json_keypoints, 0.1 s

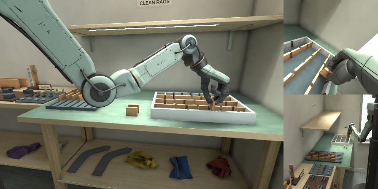R 748 -21 94, 10 7 -99, 88 -47 5, 4, tips 19 46 149, 31 69 150, 8 68 150, -13 45 71. Base. Camera 255 -464 295, 35 89 -28, 93 -37 -2
{"arm": {"points": [736.6, -29.7, 212.9, 737.8, -15.2, 93.2, 759.0, -26.3, 94.5], "thumb": [19.5, 45.7, 148.7], "index": [31.2, 69.3, 149.9], "middle": [7.8, 68.2, 149.9], "ring": [-13.0, 45.4, 70.5]}, "base": [0.0, 0.0, 0.000]}

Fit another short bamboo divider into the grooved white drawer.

{"arm": {"points": [741.9, -20.8, 210.3, 741.4, -13.7, 90.1, 759.1, -23.0, 91.2], "thumb": [21.2, 61.1, 143.6], "index": [29.9, 62.2, 147.6], "middle": [8.0, 61.1, 146.8]}}
